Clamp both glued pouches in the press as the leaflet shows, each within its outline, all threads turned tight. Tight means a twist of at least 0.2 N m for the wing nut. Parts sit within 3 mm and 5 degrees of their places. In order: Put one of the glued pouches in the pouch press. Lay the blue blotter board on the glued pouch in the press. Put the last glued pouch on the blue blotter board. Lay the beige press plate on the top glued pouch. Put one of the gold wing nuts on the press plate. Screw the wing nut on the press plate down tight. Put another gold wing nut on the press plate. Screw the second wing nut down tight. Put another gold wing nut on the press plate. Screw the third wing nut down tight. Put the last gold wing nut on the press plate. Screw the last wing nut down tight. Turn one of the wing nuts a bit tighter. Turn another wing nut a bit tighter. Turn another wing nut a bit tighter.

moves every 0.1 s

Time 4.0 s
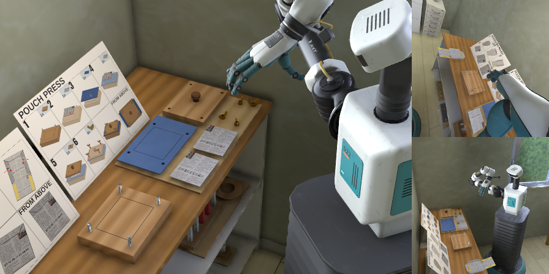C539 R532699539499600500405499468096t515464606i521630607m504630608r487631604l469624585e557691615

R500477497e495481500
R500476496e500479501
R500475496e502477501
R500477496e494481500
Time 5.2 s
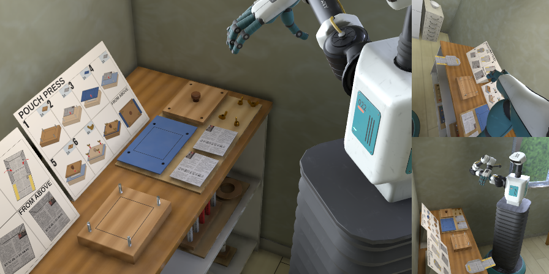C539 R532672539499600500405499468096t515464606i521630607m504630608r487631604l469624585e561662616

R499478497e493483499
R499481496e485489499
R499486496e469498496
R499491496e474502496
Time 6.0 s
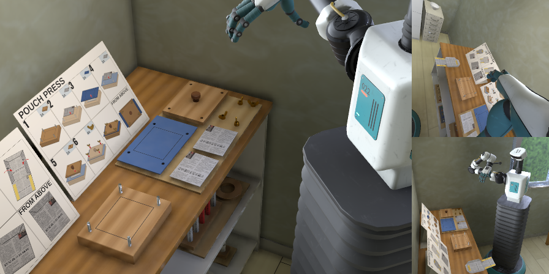C539 R532665539500600500405500468096t515464606i521630607m504630608r487631604l469624585e555656615

hold
B498498500
B493493500
B487486499
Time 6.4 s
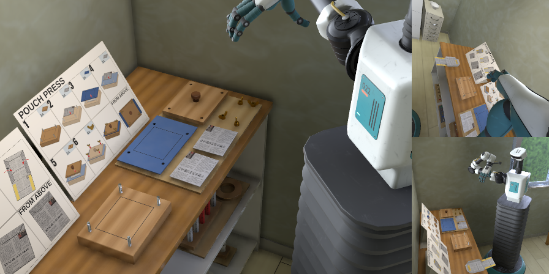C539 R532665540500600500405500468096t515464606i521630607m504630608r487631604l469624585e555656616

B483481498
B482480498
B485483498
B491490499
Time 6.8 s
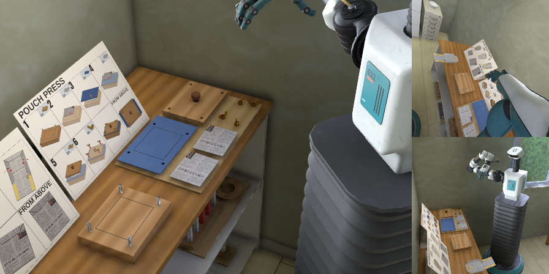C539 R538665553499600499405499469096t515464606i521630607m504630608r487631604l469624585e560656626

hold
hold
hold
hold
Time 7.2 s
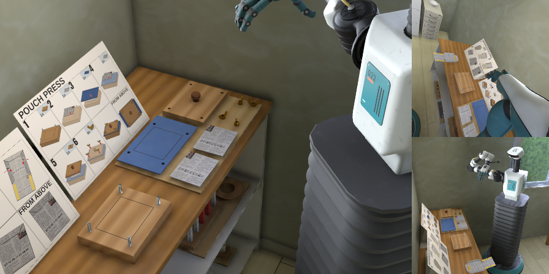C539 R537666550500600501405500469096t515464606i521630607m504630608r487631604l469624585e562655627

hold
hold
hold
hold
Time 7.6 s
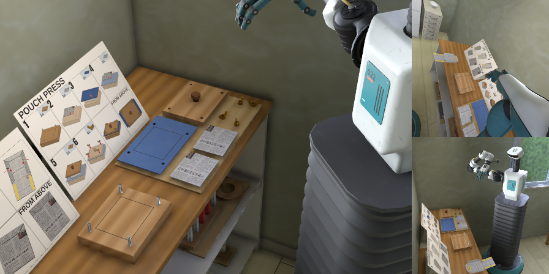C539 R537665552500600500405499469096t515464606i521630607m504630608r487631604l469624585e560656627

hold
hold
hold
R499497496
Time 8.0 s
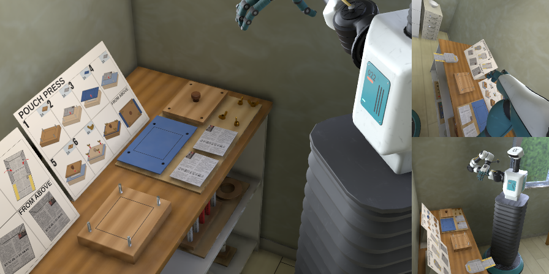C539 R537665551500600500405500469096t515464606i521630607m504630608r487631604l469624585e561655627

R499498495499500499500
R500498494498501498500
R500498492496501497500
R500498490495502495500
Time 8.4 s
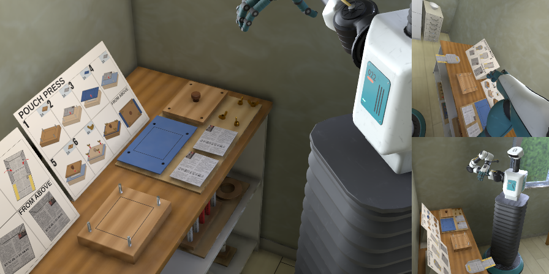C539 R538665550503600496405501470096t515464606i521630607m504630608r487631604l469624585e559657627

R499498488494502494500
R500498487493503493500
R501497485491503491500
R500497484490504490500
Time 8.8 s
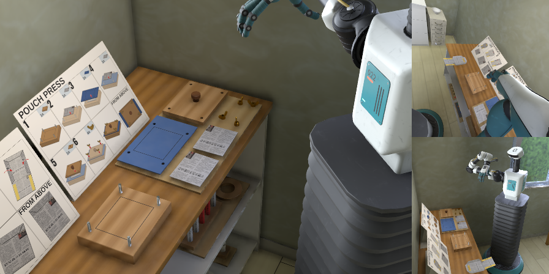C539 R538666545514598484404510473096t515464606i521630607m504630608r487631604l469624585e557657626

R500497484490505488500
R500497483489505487500
R500496482488506485500
R500495480487507483500
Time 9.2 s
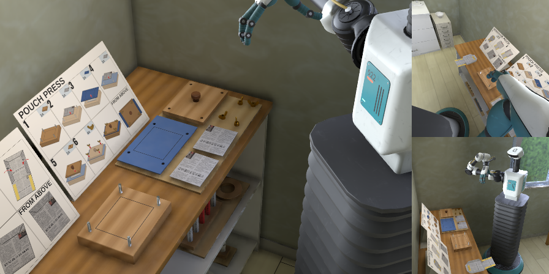C539 R539665539531589467406525478096t515464606i521630607m504630608r487631604l469624585e551661624

R500495480487509481500
R500494480487509479500
R498493480487510477500
R497492480487511475500
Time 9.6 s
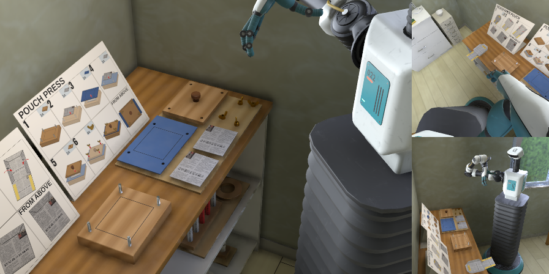C539 R540663531550567446415550484096t515464606i521630607m504630608r487631604l469624585e546666622

R496491481487512473500
R493491482488513470500
R491491482489513468500
R489491483490513466500e495521495
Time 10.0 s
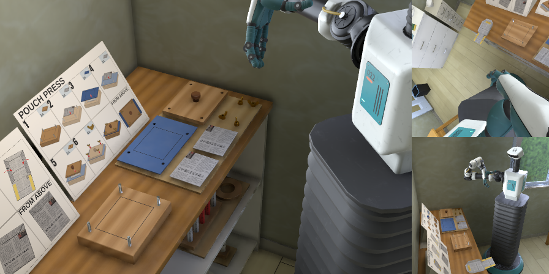C539 R538659524560531427442581487096t515464606i521630607m504630608r487631604l469624585e541675619

R487491484490514463500e494525492
R484492486491514460500e494527490
R481494488493514458500
R478496489495513457500
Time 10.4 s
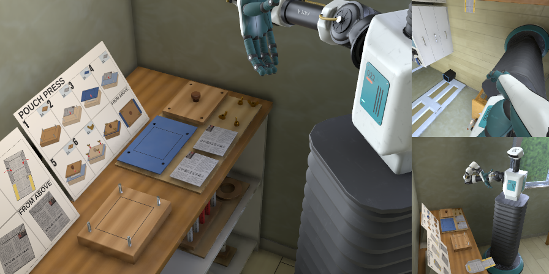C539 R531655519549489414494598483096t515464606i521630607m504630608r487631604l469624585e539686616

R475500491496513454500
R472504492496511452500
R470508495497511451500
R469513497498509448500
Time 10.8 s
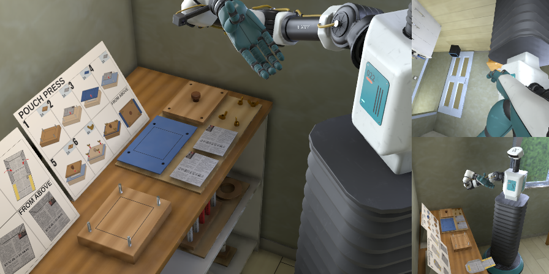C539 R518656517515461409556579475096t515464606i521630607m504630608r487631604l469624585e540701610

R469518500499507447500
R468523502498505445500
R469528503498504445500
R471535505498502444500
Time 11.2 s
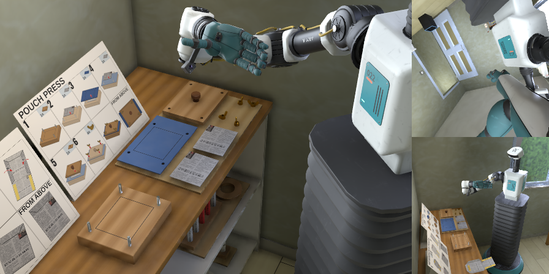C539 R503667519476463410594515469096t515464606i521630607m504630608r487631604l469624585e547714606

R473540507497500443500
R476545510496499442500
R478549511494499442500
R476556512491500439500
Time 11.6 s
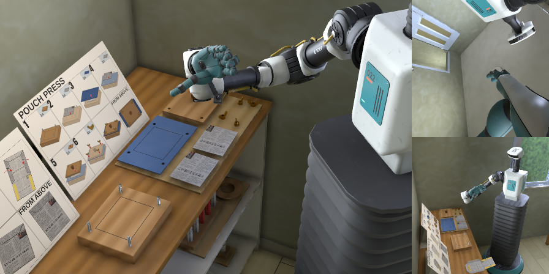C539 R492688524455488411572437472096t515464606i521630607m504630608r487631604l469624585e561725602

R473561513487505438500
R472565514486510440500
R474564514489513446500
R476556513493514455500
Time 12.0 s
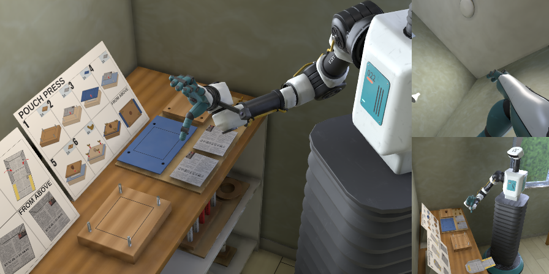C539 R480716530445516418497402483096t515464606i521630607m504630608r487631604l469624585e578733597

R477545512498515465500
R477536511502515473500
R478530511505514477500
R480529512506514478500
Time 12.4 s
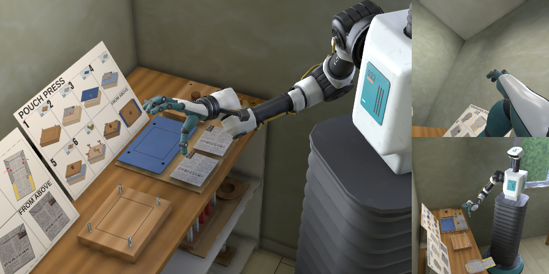C539 R470733536441542431455412486096t515464606i521630607m504630608r487631604l469624585e583734596

R484529514506514479500
R488530515505514480500
R492530516505514480500
R495530517505514481500
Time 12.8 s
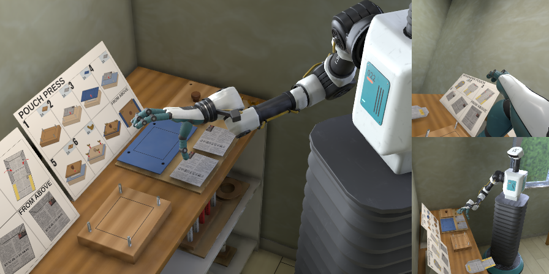C539 R466747544444563446429430492096t515464606i521630607m504630608r487631604l469624585e584733597

R498529518505514481500
R500528518504514481500
R503526519504514482500
R506526519505513483500
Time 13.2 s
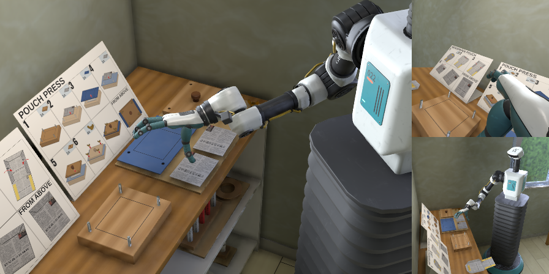C539 R467760553454580461412452505096t515464606i521630607m504630608r487631604l469624585e586733597

R509524519505513484500
R511521518504512484500
R512520519504512485500
R513518518504512486500
